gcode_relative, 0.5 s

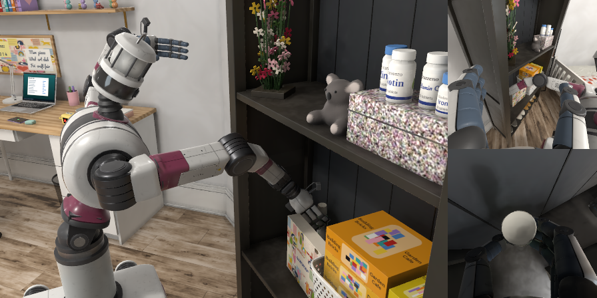R 850 -114 706, 60 -30 -74, -44 -90 0, 33, tips 0 -26 145, 23 15 146, 0 24 146, -23 18 147. L 416 171 1311, 56 -81 -18, -82 -57 0, 126, tips 0 76 145, 23 -74 147, 0 -74 147, -23 -74 147. Camera 77 -1156 1507, 34 86 -37, 92 -38 -4

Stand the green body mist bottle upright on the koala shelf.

T1 G91 G1 X-1.7 Y1.0 Z9.9 A0.0 B0.0 C0.0 S17.0
T1 M100 (thumb) 0.0 4.2 -0.8
T1 M100 (index) 0.0 -1.9 -1.2
T1 M100 (middle) 0.0 -2.7 -0.7
T1 M100 (ring) 0.0 -3.2 -1.3
